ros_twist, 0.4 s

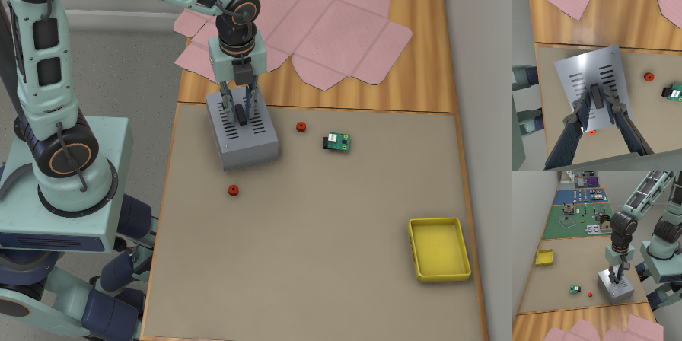R 325 175 91, 0 0 -100, 95 31 0, 26. Base. Camera 417 -712 1176, -4 56 -82, 100 6 -1

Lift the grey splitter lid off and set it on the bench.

twist: {linear: {x: 0.000, y: 0.000, z: 0.000}, angular: {x: 0.00, y: 0.00, z: 0.00}}
gripper: {position: 0.000}
cmd_vel: {linear: {x: 0.000, y: 0.000}, angular: {z: 0.000}}
